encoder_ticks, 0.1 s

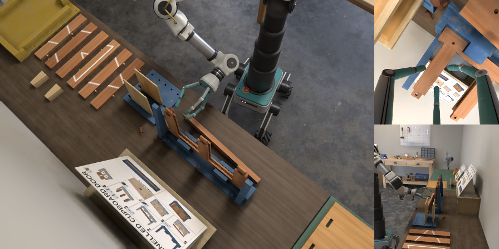R joints 51 36 -116 98 -36 -97 33, 594 -178 980, 96 -27 -11, 26 96 -9, 64, tips 0 -38 199, 34 19 200, -33 19 199. Torso joints 524. Base. Camera 1042 177 2255, -29 -23 -93, -45 89 -8
2623,2456,724,3163,1637,943,2421,64,0,-38,199,34,19,200,-33,19,199,524,0,0,2048

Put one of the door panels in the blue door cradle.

2704,2582,688,3355,1719,1020,2261,51,0,-32,199,29,16,200,-28,16,199,524,0,0,2048
